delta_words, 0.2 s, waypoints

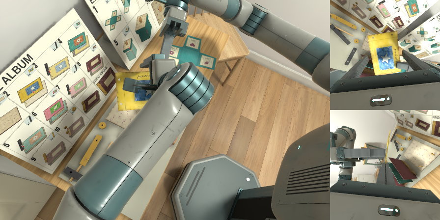R 52 509 359, -19 47 -86, -7 87 49, 1. L 16 518 300, -24 85 46, -12 -50 86, 128. Base. Camera 732, 12 90 42, 99 -13 0

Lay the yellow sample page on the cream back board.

R right 0 tipaway 0 close 1 L left 2 down 8 away 4 tipaway 0 B500500500
